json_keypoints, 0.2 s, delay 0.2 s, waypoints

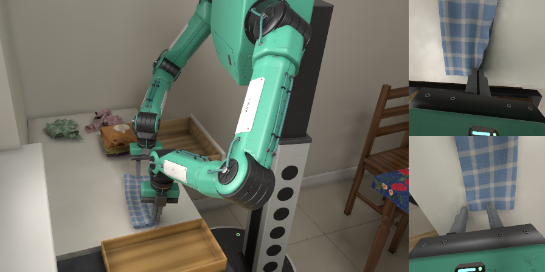R 384 -42 800, 4 1 -100, 100 5 4, 38. L 379 206 805, 13 -1 -99, -99 4 -13, 2. Base. Camera 506 1152 1633, -24 -84 -49, -97 23 7
{"right": {"points": [378.9, -43.7, 919.6, 354.8, -43.8, 798.5, 413.1, -40.9, 800.9]}, "left": {"points": [363.4, 207.1, 923.9, 367.9, 206.1, 803.4, 390.1, 205.2, 806.3]}, "base": [0.0, 0.0, 0.000]}

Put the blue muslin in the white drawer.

{"right": {"points": [379.4, -43.2, 913.3, 355.3, -43.3, 792.1, 413.6, -40.4, 794.6]}, "left": {"points": [363.3, 207.1, 923.9, 368.1, 206.2, 803.5, 389.8, 205.3, 806.4]}, "base": [0.1, -0.8, 0.000]}
